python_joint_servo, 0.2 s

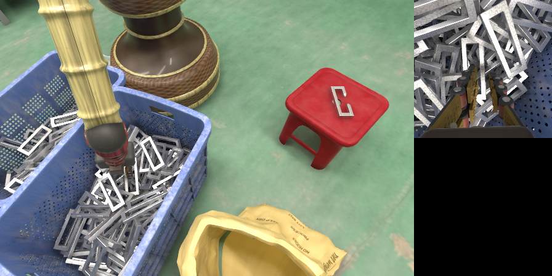R joints 46 94 16 43 -25 36 11, 409 -490 207, -25 -10 -96, -55 -81 23, 18. Torso joints 29. Camera 835 -486 880, -40 34 -85, 71 70 -6
arm.servo_j([0.801, 1.645, 0.282, 0.745, -0.443, 0.621, 0.193])
arm.gripper.move(0.018)
torso.move(0.029)

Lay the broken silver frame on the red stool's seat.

arm.servo_j([0.812, 1.734, 0.246, 0.674, -0.427, 0.633, 0.155])
